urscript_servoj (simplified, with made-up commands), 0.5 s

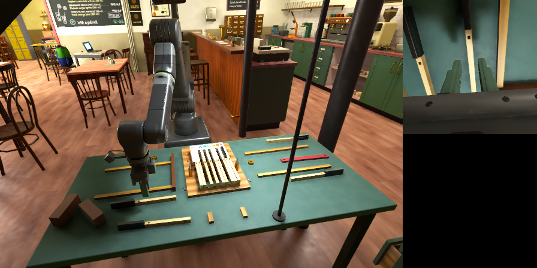R joints 13 45 78 0 57 -103, 577 -186 814, 0 0 -100, -100 0 0, 24. Torso joints 355. Base. Camera 1131 -67 1323, -86 12 -49, 16 99 -3
servoj([0.2251, 0.7824, 1.3606, -0.0011, 0.9959, -1.7913])
rq_move(199)
set_torso([0.355])
set_base([0.000, 0.000, 0.0000])

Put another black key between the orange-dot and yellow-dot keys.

servoj([0.2087, 0.8248, 1.3917, -0.0010, 0.9222, -1.7750])
set_base([0.000, 0.000, 0.0001])
